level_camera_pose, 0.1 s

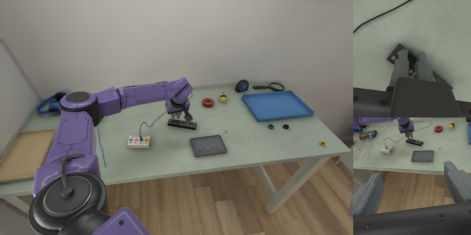R 287 250 109, -41 43 80, 90 5 44, 94. L -6 576 624, -10 94 32, 95 0 30, 15. Camera 621, 0 69 73, 100 0 0
R572562277459543580590505544094 L498644406490594532595500530015

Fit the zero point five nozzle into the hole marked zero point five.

L510644404490594532595500530015
